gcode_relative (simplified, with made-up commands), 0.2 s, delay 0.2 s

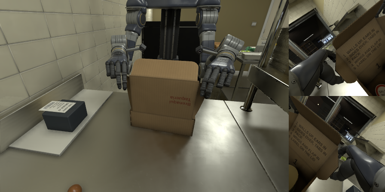R 618 -146 183, 47 14 -87, 85 19 49, 58, tips 17 10 125, 24 84 125, 7 83 125, -10 40 66, -22 39 59. L 642 144 184, 44 -21 -87, -81 33 -49, 58, tips 18 -10 125, 23 -83 125, 7 -83 125, -10 -40 66, -21 -39 60. Base. Camera 1100 17 404, -87 -15 -46, -17 99 0

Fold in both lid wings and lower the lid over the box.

T1 G91 G1 X-1.8 Y13.7 Z1.4 A0.6 B2.0 C2.6 S56.1
T1 M100 (thumb) -1.9 0.0 0.1
T2 G91 G1 X-3.9 Y-13.1 Z2.0 A-0.4 B2.3 C-2.7 S55.7
